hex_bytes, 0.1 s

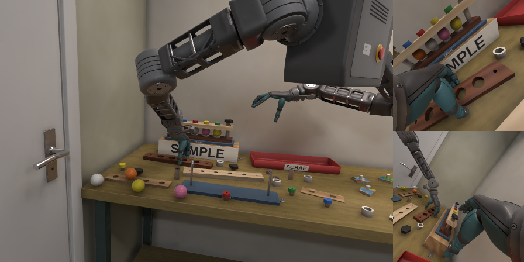R 319 166 1201, -49 87 5, -86 -50 11, 96, tips 15 -12 123, 21 106 124, 4 106 125, -13 107 122. L -36 382 1127, 0 100 -2, -29 -2 -96, 64, tips 15 -7 124, 21 -87 126, 4 -86 125, -13 -87 122. Base. Camera 1263, 1 22 98, 100 -6 0

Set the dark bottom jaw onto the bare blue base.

8008008008008008000008008008008008008008008008008008008007FE80080680080080068A8017EF800800813800800818800800818800800800800
